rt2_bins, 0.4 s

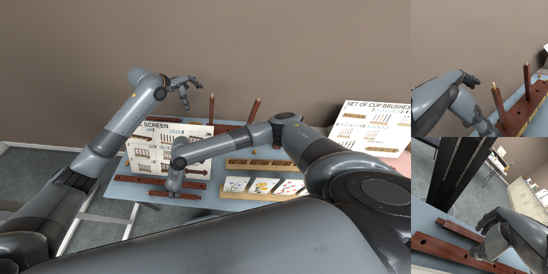R 314 67 79, 9 5 -99, -86 50 -5, 37, tips 17 20 124, 26 73 124, 6 73 125, -13 40 66. L 611 -64 331, -2 -46 -89, -78 57 -28, 96, tips 17 13 122, 29 -106 123, 6 -107 125, -13 -40 67. Base. Head -12 55. Camera 121 -15 721, 56 -12 -82, -21 -98 0

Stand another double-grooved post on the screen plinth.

0 117 143 116 117 143 168 156 128 128 128 128 128 128 128 128 128 128 128 128 128 128 128 128 128 128 0 128 128 128 128 128 128 128 128 128 128 128 128 128 128 128 128 128
